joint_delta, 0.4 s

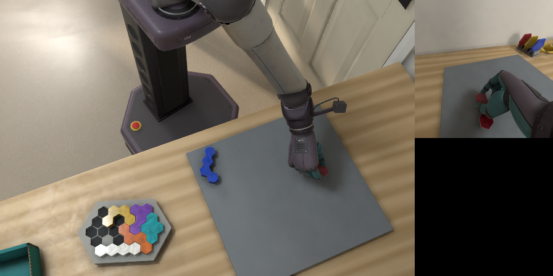R joints 13 56 28 107 45 -42 5, 629 61 53, 42 34 -84, 63 -77 0, 13, tips 15 26 124, 16 63 126, 7 44 63, -10 41 57, -22 41 51. Torso joints 730. Base. Camera 740 -391 1049, -33 24 -91, 59 81 0

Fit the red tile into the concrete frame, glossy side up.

R523381502557677482467487t502519495i502483494m500500500r499501500l501500500 B500500500
